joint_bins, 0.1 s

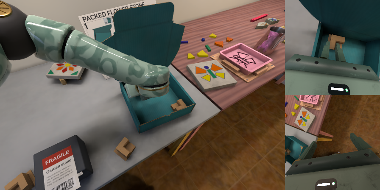R joints 96 129 -54 142 128 -94 -105, 297 -471 270, 51 -15 -84, -46 -88 -12, 110. L joints 111 4 -115 102 -149 102 96, 525 22 66, 54 23 -81, 40 -92 1, 18. Torso joints 242. Base. Head 0 52. Camera 183 0 469, 61 0 -79, 0 -100 0

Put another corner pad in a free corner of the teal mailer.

128 128 127 128 128 128 127 255 125 130 126 127 125 125 129 38 128 128 128 128 128 128
